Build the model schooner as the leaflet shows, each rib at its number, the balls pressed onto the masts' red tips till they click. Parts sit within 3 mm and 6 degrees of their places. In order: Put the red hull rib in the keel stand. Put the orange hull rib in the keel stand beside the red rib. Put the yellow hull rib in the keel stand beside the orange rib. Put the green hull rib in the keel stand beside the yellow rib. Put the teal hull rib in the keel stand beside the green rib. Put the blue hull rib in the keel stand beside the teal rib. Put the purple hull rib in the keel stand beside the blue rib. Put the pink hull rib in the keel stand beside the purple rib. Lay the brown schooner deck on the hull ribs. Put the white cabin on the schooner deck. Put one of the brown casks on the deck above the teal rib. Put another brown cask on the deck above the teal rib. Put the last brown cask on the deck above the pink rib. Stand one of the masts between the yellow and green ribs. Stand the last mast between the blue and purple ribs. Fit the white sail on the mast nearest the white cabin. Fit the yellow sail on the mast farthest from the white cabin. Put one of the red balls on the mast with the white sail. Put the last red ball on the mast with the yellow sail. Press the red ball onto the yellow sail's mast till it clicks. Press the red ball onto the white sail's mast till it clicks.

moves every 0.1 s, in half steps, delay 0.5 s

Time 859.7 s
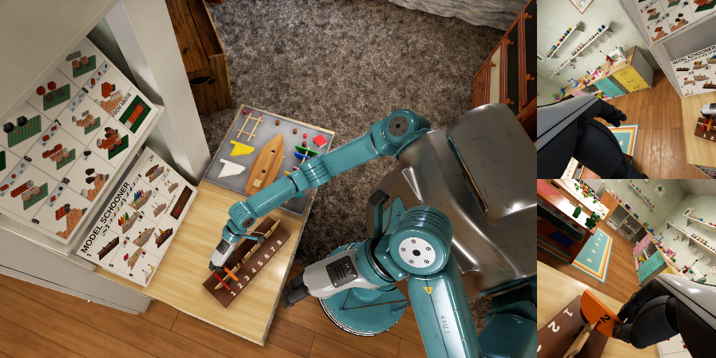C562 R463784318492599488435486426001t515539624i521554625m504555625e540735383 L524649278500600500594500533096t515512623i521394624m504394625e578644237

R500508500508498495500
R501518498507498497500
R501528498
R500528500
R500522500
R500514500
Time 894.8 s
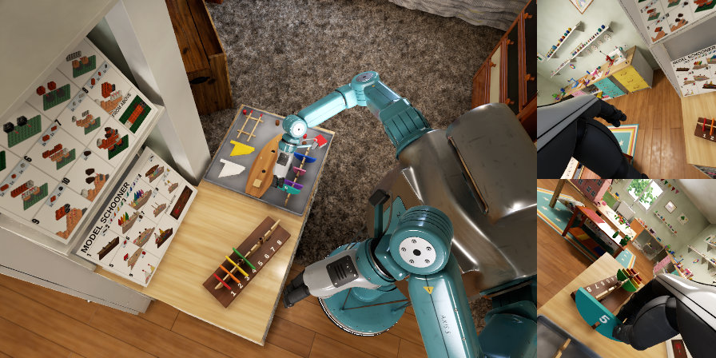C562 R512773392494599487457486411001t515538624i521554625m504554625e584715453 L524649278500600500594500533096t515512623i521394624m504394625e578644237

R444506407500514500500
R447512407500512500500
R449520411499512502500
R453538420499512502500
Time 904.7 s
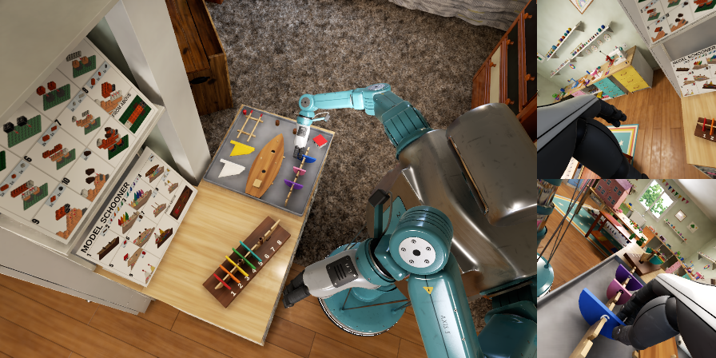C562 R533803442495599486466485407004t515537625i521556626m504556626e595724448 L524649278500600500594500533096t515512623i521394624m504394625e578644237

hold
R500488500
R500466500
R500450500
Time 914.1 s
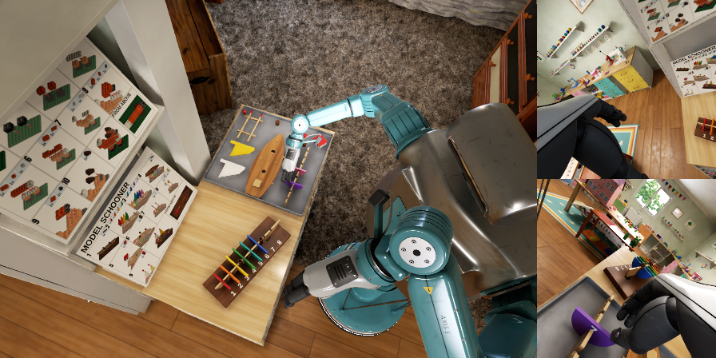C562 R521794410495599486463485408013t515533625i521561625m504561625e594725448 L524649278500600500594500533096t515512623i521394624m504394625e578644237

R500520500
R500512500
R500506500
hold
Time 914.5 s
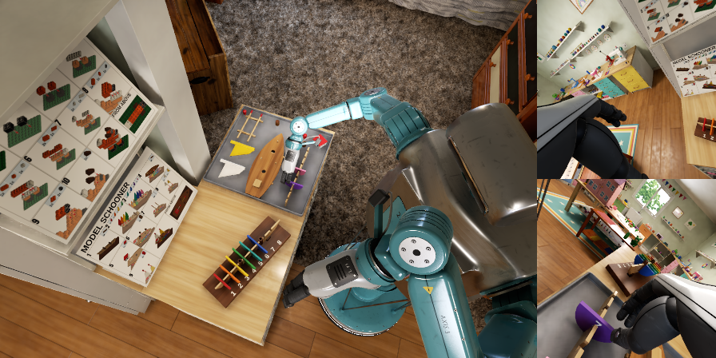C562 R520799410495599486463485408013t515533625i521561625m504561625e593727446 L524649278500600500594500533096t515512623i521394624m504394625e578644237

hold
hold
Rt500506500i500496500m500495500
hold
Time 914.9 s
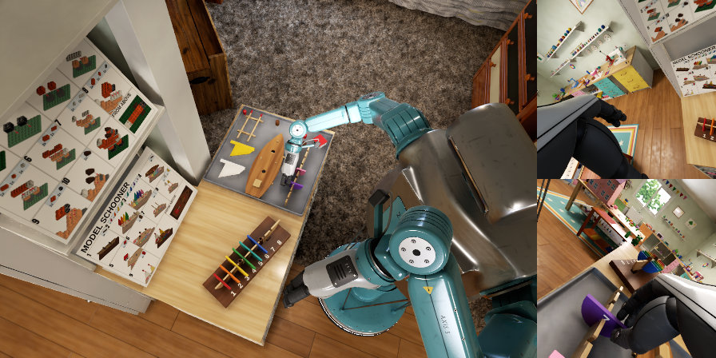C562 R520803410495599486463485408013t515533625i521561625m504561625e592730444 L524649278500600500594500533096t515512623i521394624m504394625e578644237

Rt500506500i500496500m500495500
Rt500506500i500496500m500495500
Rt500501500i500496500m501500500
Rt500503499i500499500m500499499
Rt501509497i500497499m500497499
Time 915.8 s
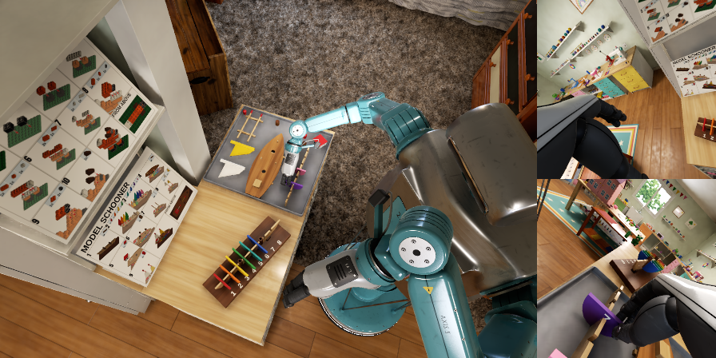C562 R520803410495599486463485408004t515537625i521556626m504556626e592730444 L524649278500600500594500533096t515512623i521394624m504394625e578644237

hold
hold
hold
hold
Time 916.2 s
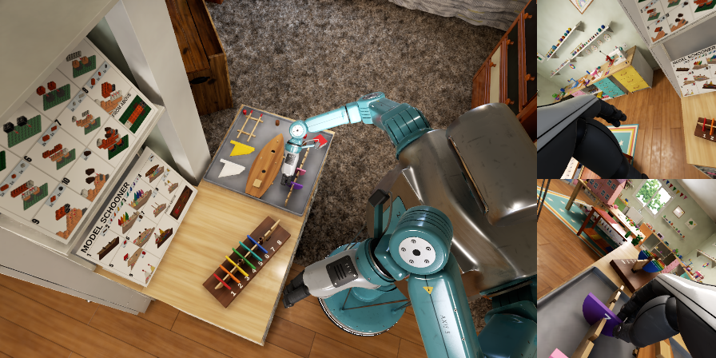C562 R521803410495599486463485408001t515539625i521555625m504556625e592730444 L524649278500600500594500533096t515512623i521394624m504394625e578644237

hold
R500488500
R500468500
R500452500
R500448500
R496444491
R488438474500504500500
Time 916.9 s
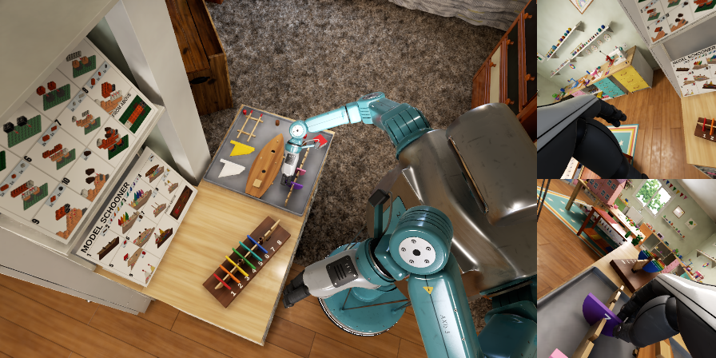C562 R521803410495599486463485408001t515539625i521555625m504556625e592730444 L524649278500600500594500533096t515512623i521394624m504394625e578644237

R475440452500510500500
R464454429500514500500
R455470412500516500500
R453482404498518499500
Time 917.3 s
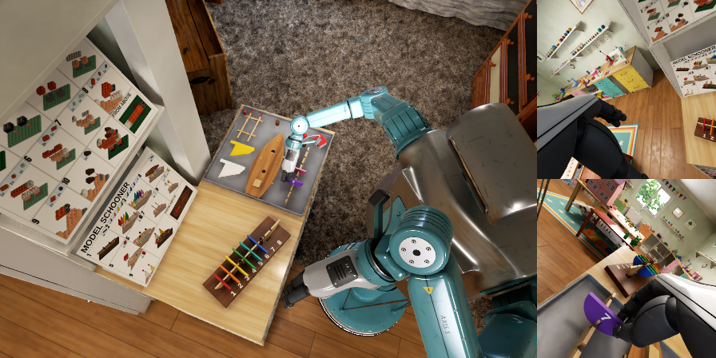C562 R520795410495599486463485408001t515539625i521555625m504555625e594725447 L524649278500600500594500533096t515512623i521394624m504394625e578644237

R451488403497518501500
R451490403499516502500
R451494403499516502500
R451498403497518501500
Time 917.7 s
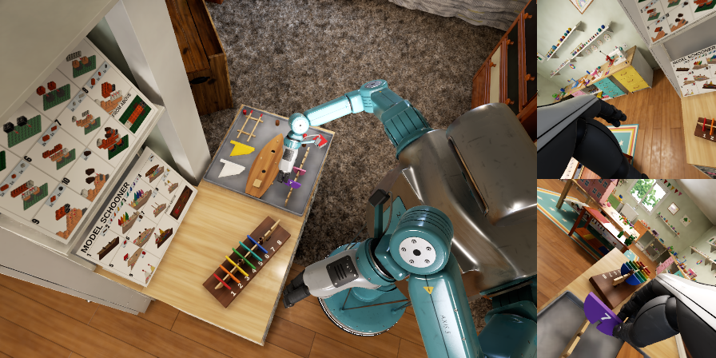C562 R516783401494599487458485410001t515539625i521555625m504555625e591721450 L524649278500600500594500533096t515512623i521394624m504394625e578644237

R452500405497518501500
R454504406499516502500
R460510420500514500500
R471518443500508500500
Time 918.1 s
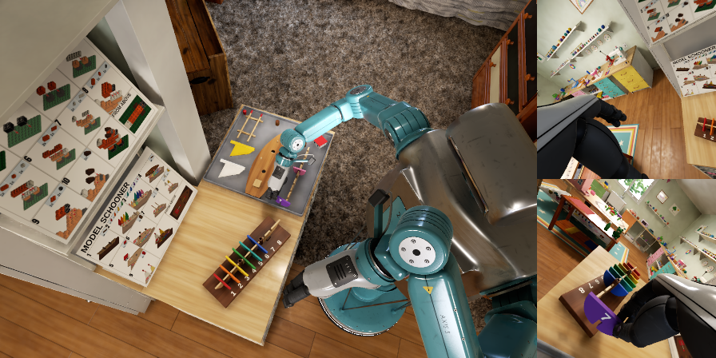C562 R507781383493599487449485416001t515539625i521555625m504555625e580726445 L524649278500600500594500533096t515512623i521394624m504394625e578644237

R484518469
R494510487499502502500
hold
hold
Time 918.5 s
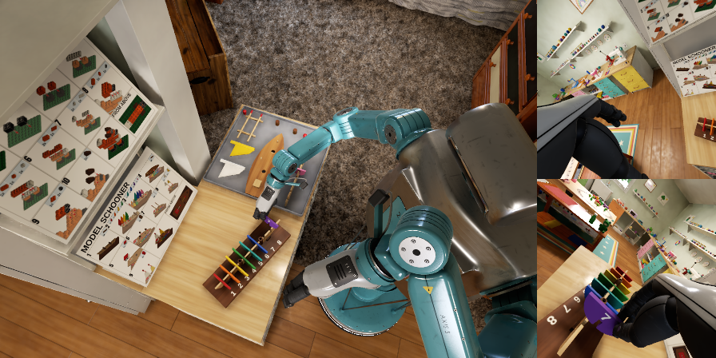C562 R496781360491599488438485423001t515539625i521555625m504555625e570738430 L524649278500600500594500533096t515512623i521394624m504394625e578644237

hold
R501504503503498499500
R501508503507496497500
R501510503507496497500
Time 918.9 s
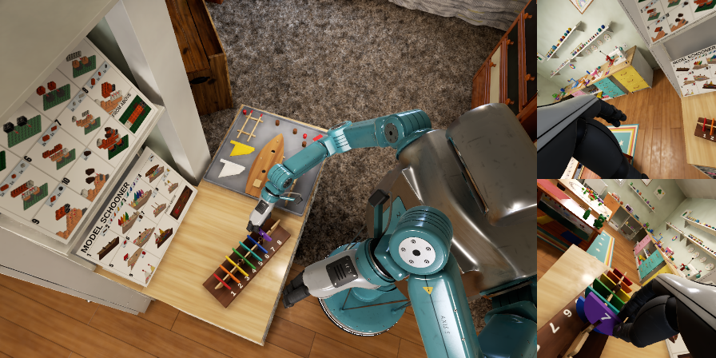C562 R492784352491599488435485426001t515539625i521555625m504555625e567742421 L524649278500600500594500533096t515512623i521394624m504394625e578644237

R501510503507496497500
R502518501
R500524500t501516495m501495498
R500526500
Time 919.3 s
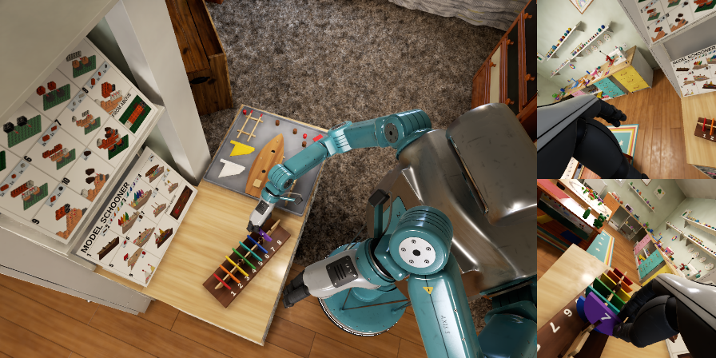C562 R492784352491599489435486425001t515539625i521555625m504555625e567742421 L524649278500600500594500533096t515512623i521394624m504394625e578644237

R500520500
R500512500
hold
hold
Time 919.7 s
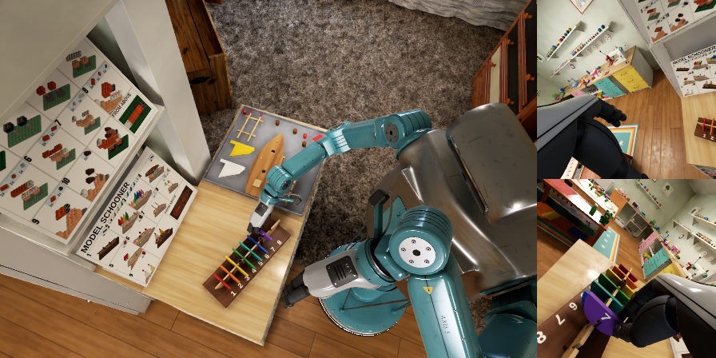C562 R492787353493599493437490423001t515539625i521555625m504555625e565742421 L524649278500600500594500533096t515512623i521394624m504394625e578644237

hold
R501500498503502499500
hold
R499502497
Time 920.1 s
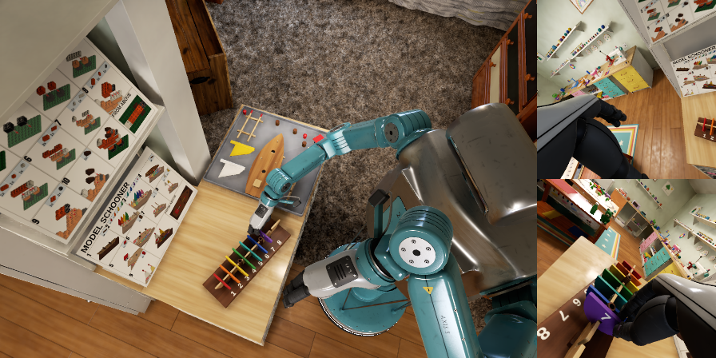C562 R492791353493599492437490423001t515540625i521556625m504556626e566743420 L524649278500600500594500533096t515512623i521394624m504394625e578644237

R498506499
R500510500
R500510500
R501514498
R500516500
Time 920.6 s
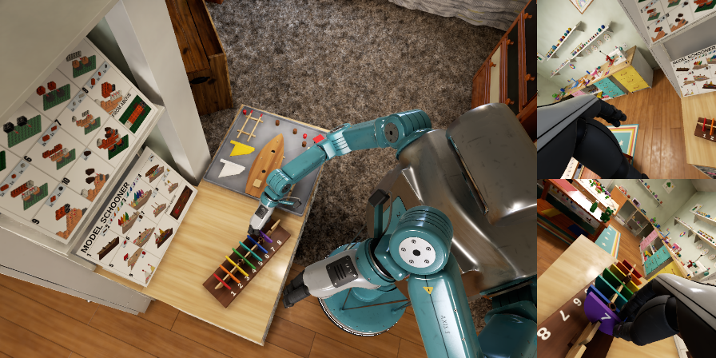C562 R492791352493600494436491424001t515540625i521556625m504556626e566743419 L524649278500600500594500533096t515512623i521394624m504394625e578644237

R500522500
R500526500
R501518498
hold
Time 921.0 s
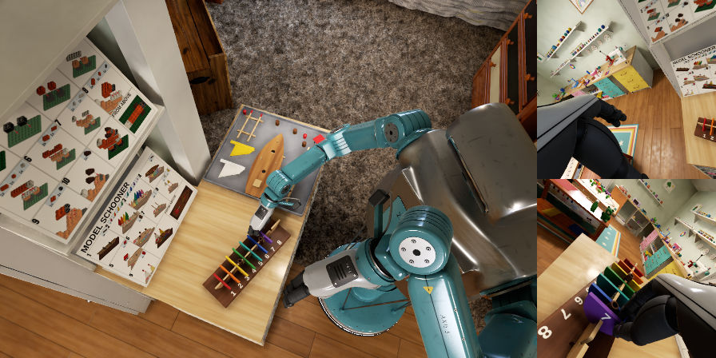C562 R492793352493600494436491424001t515540625i521556625m504556626e566744419 L524649278500600500594500533096t515512623i521394624m504394625e578644237

hold
hold
Rt500508498i500495499m500497499
Rt500499500i500499500m500499500
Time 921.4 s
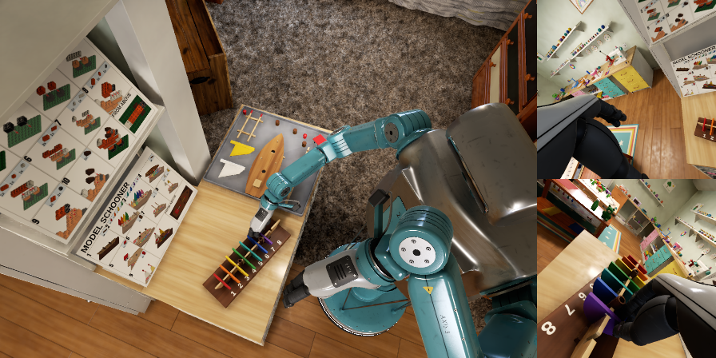C562 R492797352493600494436491424001t515540625i521556625m504556626e566744418 L524649278500600500594500533096t515512623i521394624m504394625e578644237

Ri500501500m500501500
Rt500499500i500502500m500502500
Rt500499500i500503500m500503500
Rt500498500i500503500m500503500
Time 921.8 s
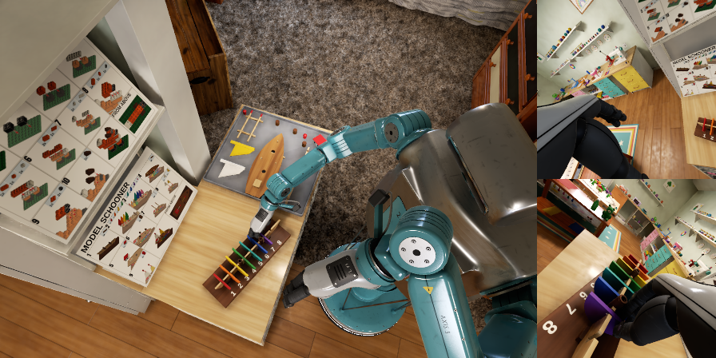C562 R493798352493600494436491424001t515540625i521556625m504556626e566744418 L524649278500600500594500533096t515512623i521394624m504394625e578644237

Rt500494499i500505499m500504499
Rt500495499i500504500m500502499
Ri500502500
Rt500499500i500499501
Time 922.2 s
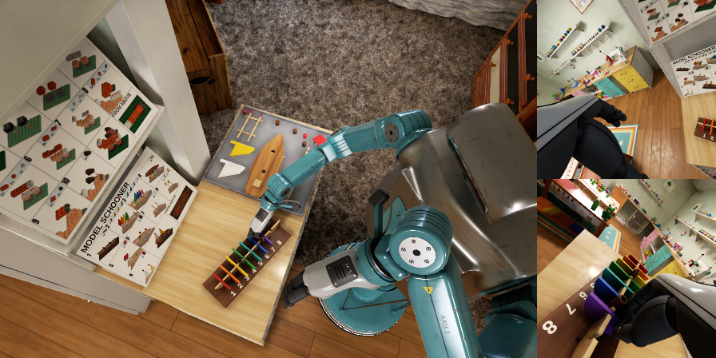C562 R493798352493600494436491424005t515538625i521558625m504558626e566744418 L524649278500600500594500533096t515512623i521394624m504394625e578644237

Ri500498500
hold
R500488500
R500468500
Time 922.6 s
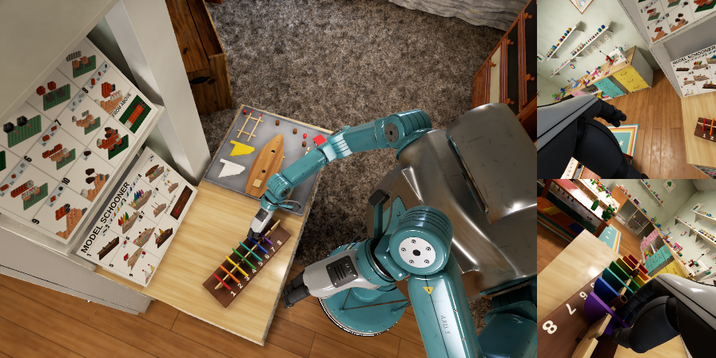C562 R493798352493600494436491424014t515533625i521562625m504561625e566744418 L524649278500600500594500533096t515512623i521394624m504394625e578644237

R504446512
R513426529500498500500e507480539
R526426553500496500500
R539444575500492500500
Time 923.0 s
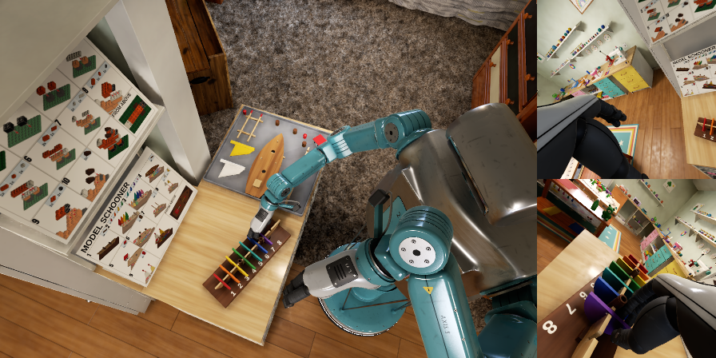C562 R493798352493600494436491424014t515532625i521561625m504561625e566744418 L524649278500600500594500533096t515512623i521394624m504394625e578644237

R547464589498490499500
R548478595498488499500
R550488596498486499500e551430578
R550496596498486499500e554432565
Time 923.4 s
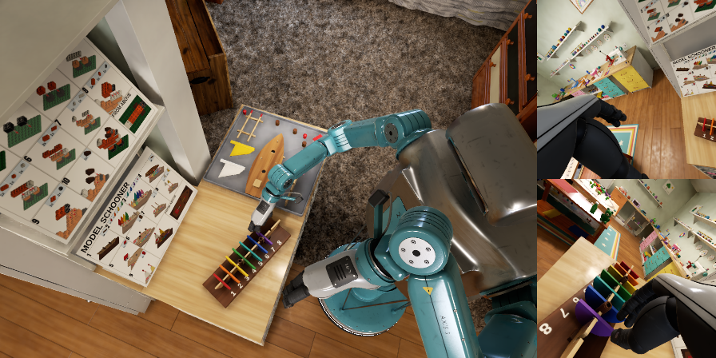C562 R494785356493600494437491423013t515532625i521560625m504561625e567742422 L524649278500600500594500533096t515512623i521394624m504394625e578644237

R548500595498488499500e558438551
R547502596498488499500e563454536
R549504597498488499500e567474520
R551508597501488498500
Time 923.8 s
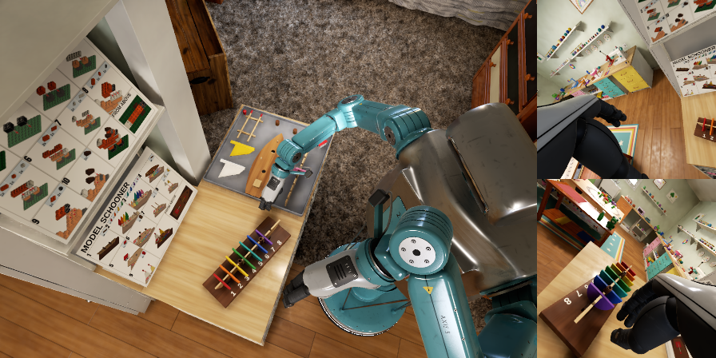C562 R504778375493599492442490419013t515532625i521560625m504561625e574730440 L524649278500600500594500533096t515512623i521394624m504394625e578644237

R550514596501488498500
R550524596498486499500
R545540588498488499500
R539558578499488497500
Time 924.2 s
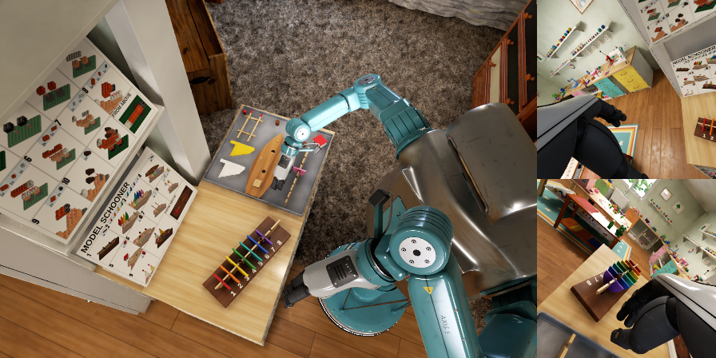C562 R514777395494599490450488414013t515532625i521560625m504561625e587718452 L524649278500600500594500533096t515512623i521394624m504394625e578644237

R529566557501490498500
R516560531
R507544511500498500500
hold
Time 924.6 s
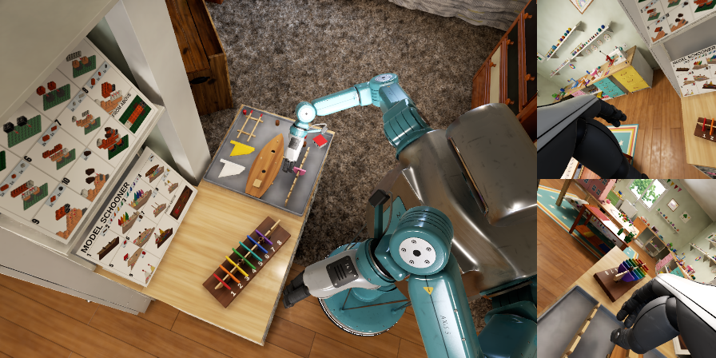C562 R524780415494599488458487410013t515532625i521560625m504561625e600716452 L524649278500600500594500533096t515512623i521394624m504394625e578644237

hold
hold
R500508500501500498500
R500516500504500498500
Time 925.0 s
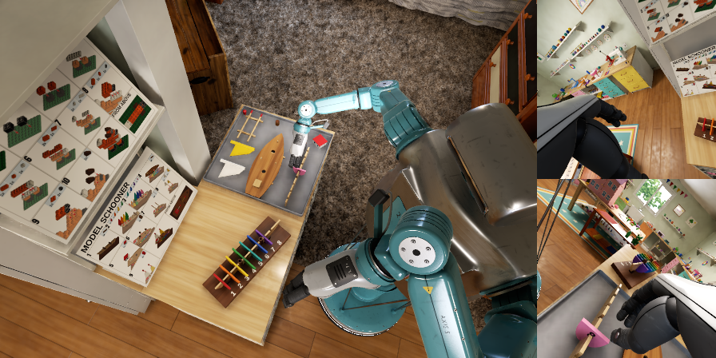C562 R529793425496599488463487408013t515532625i521560625m504561625e602721450 L524649278500600500594500533096t515512623i521394624m504394625e578644237

R500524500
R500526500
R500528500
R498526499
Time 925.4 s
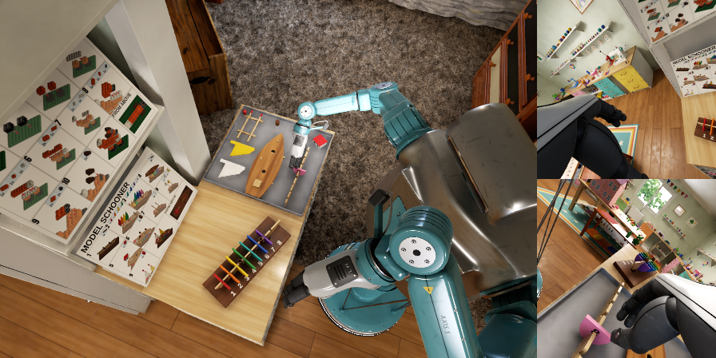C562 R529794425496599488463487408013t515532625i521560625m504561625e601722449 L524649278500600500594500533096t515512623i521394624m504394625e578644237

R500520500
R499512502
hold
hold
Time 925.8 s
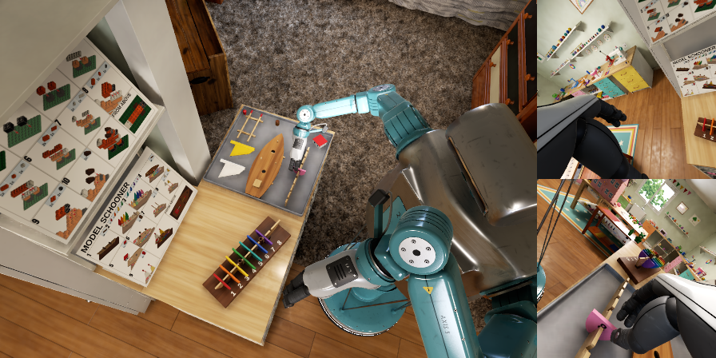C562 R529799426497599489463489408013t515532625i521560625m504561625e600724448 L524649278500600500594500533096t515512623i521394624m504394625e578644237

hold
R500500500t501506500i500496500m500495500
hold
Rt500506500i500495500
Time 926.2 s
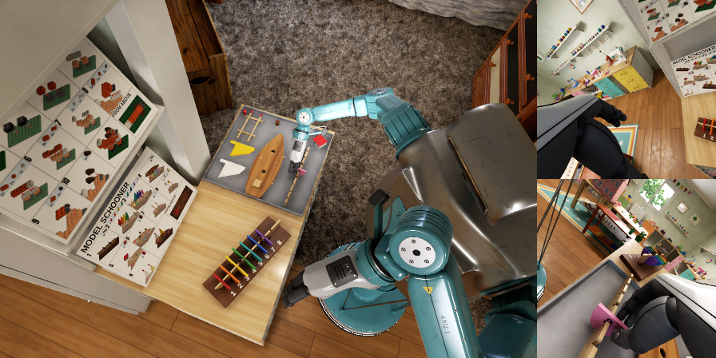C562 R529803426497599489463489408013t515532625i521560625m504561625e598726446 L524649278500600500594500533096t515512623i521394624m504394625e578644237

Rt500506500i500495500m500495500
Rt500501499i500495500m500495500
Rt500505498i500498499m500499499
Rt501511496i500495497m500499498
Rt502517494i500493496m500498498
Rt502517494i499492496m500496498
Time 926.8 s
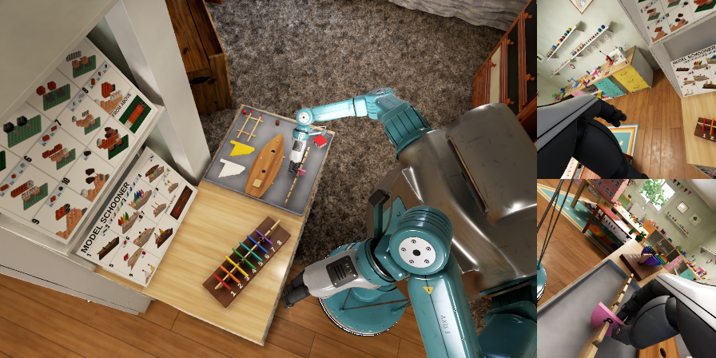C562 R529803426497599489463489408005t515537625i521557625m504557625e598726446 L524649278500600500594500533096t515512623i521394624m504394625e578644237

Ri499491497
hold
hold
hold
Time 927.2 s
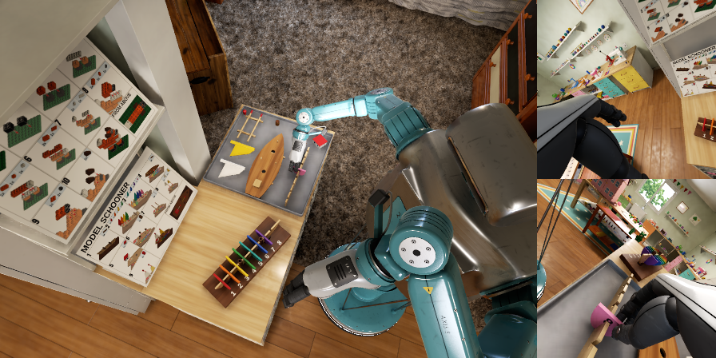C562 R529803426497599489463489408003t515537625i521555626m504555625e598726446 L524649278500600500594500533096t515512623i521394624m504394625e578644237

hold
R500490500
R500470500
R500454500
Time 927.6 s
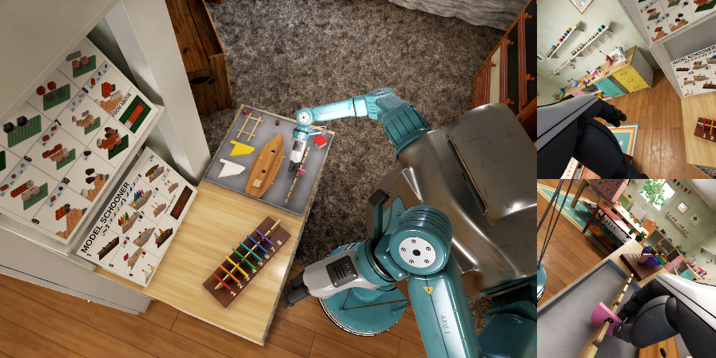C562 R529803426497599489463489408001t515540624i521556625m504556625e598726446 L524649278500600500594500533096t515512623i521394624m504394625e578644237

R500448500e512468519
R496444491498502499500e510468518
R490438475497504501500e510472515
R480444453499508502500
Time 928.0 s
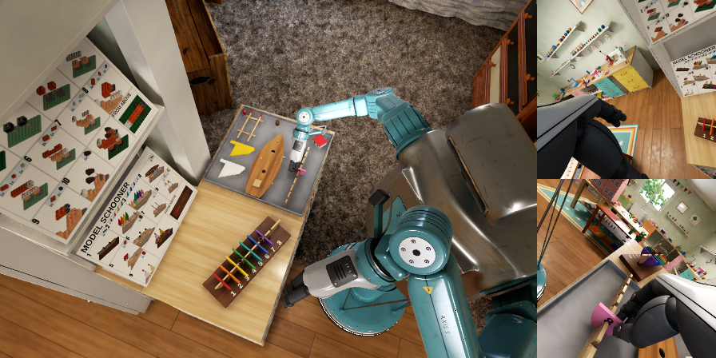C562 R529802426497599489463489408001t515540624i521555625m504556625e598726447 L524649278500600500594500533096t515512623i521394624m504394625e578644237

R471458429500510500500
R462470412500514500500
R458480407497514501500
R458486404496514502500
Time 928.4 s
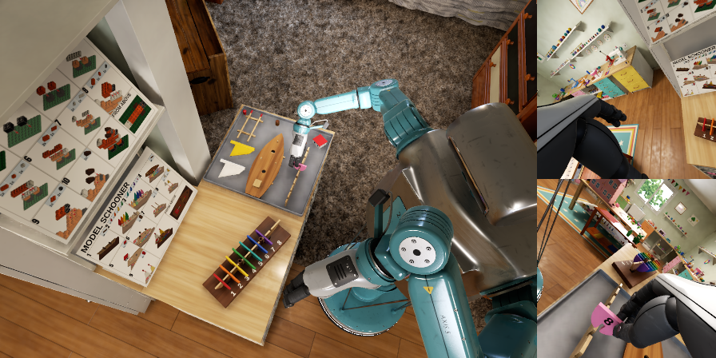C562 R528790424497599489462488408001t515540624i521555625m504556625e601720450 L524649278500600500594500533096t515512623i521394624m504394625e578644237

R458490404499514502500t501514495m501495498
R458492404499514502500
R458496404497516501500
R458498404497516501500
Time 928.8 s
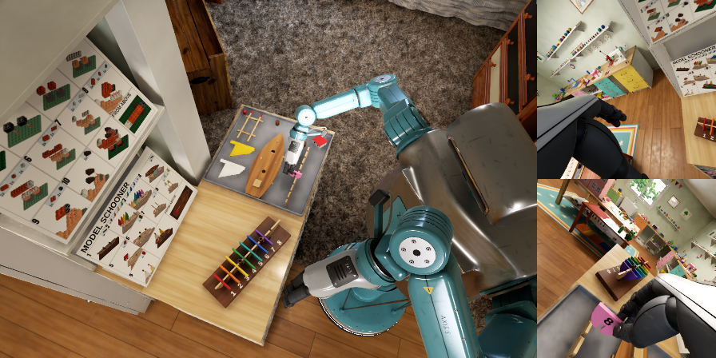C562 R522782409495599489455488412001t515540624i521555625m504556625e599717452 L524649278500600500594500533096t515512623i521394624m504394625e578644237

R458498404499514502500
R457502406499514502500
R457506406499514502500
R464512420499512502500
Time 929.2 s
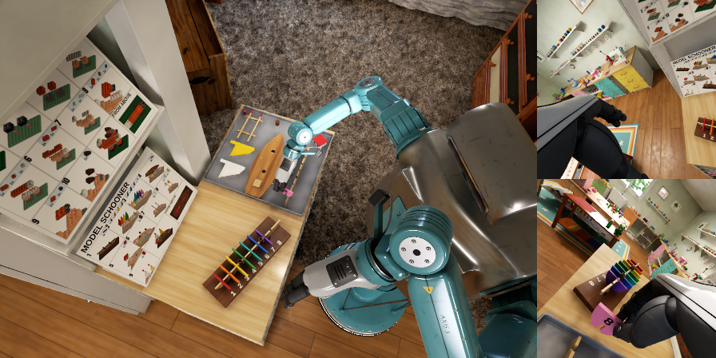C562 R513780389494599489446487417001t515540624i521555625m505556625e588719451 L524649278500600500594500533096t515512623i521394624m504394625e578644237

R476516443
R486516468499502502500
R494510487
hold
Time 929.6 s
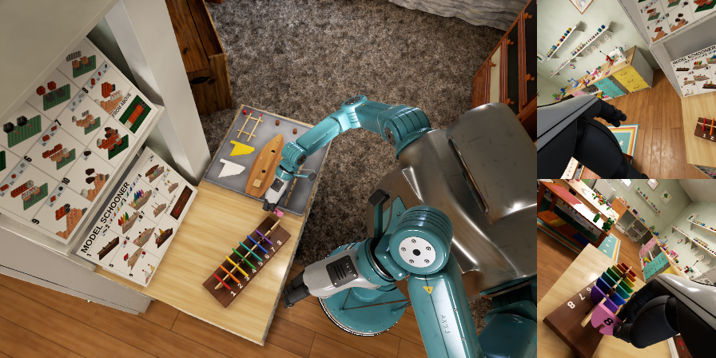C562 R504780369492599489438487423001t515540624i521555625m505556625e578731441 L524649278500600500594500533096t515512623i521394624m504394625e578644237

hold
hold
hold
R502504501501502498500
